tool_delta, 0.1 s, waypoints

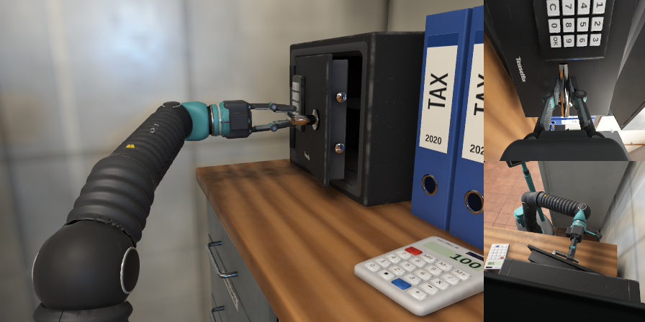R 91 103 791, 98 0 18, 0 -100 0, 16. Camera 1113, -1 24 97, 100 3 0

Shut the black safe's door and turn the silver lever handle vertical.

R490500540501510500484
